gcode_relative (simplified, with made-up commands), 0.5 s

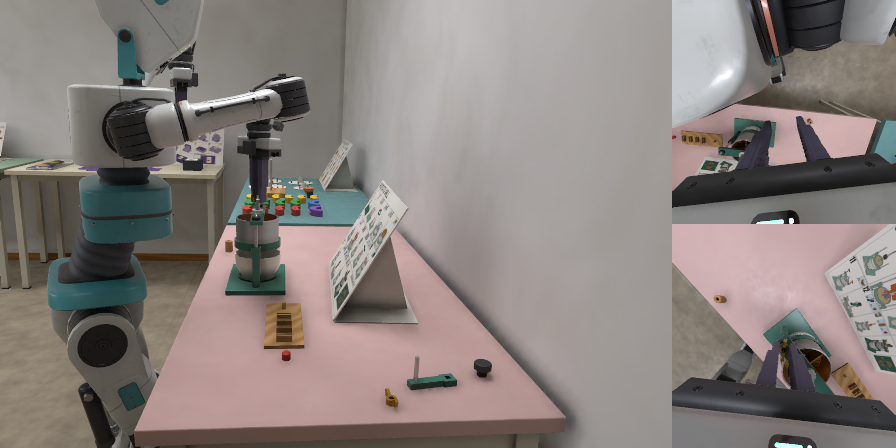R 386 36 215, 0 0 -100, 39 -92 0, 17. L 207 160 387, 0 1 -100, 10 99 1, 46. Base. Camera -62 -1310 474, 45 87 -23, 89 -45 4

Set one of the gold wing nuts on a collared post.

T1 G91 G1 X0.1 Y-0.4 Z-0.1 A0.0 B0.0 C-10.5 S43.8
